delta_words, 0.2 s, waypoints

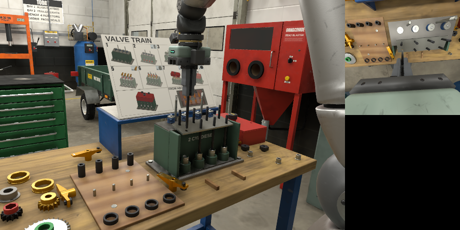R 48 120 708, 1 100 -1, 83 0 56, 7. Base. Camera 366, 1 26 97, 100 -4 0

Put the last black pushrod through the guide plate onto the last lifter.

R left 1 down 4 close 7 B500500500
